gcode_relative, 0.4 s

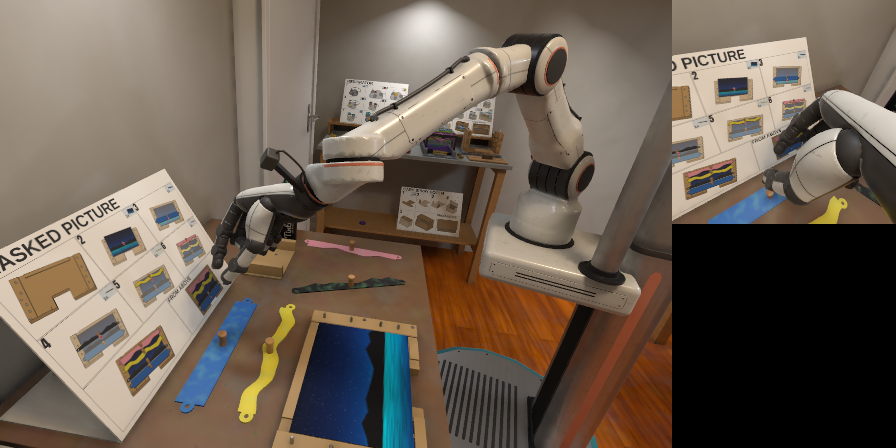R 593 621 171, 26 43 -86, 86 -51 0, 7, tips 29 42 177, 30 89 178, 8 51 102, -13 47 96, -28 48 88. Base. Camera 219 1039 519, 35 -83 -43, -90 -42 7

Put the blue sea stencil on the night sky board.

G91 G1 X1.6 Y2.5 Z-80.7 A0.0 B0.0 C0.0 S6.5
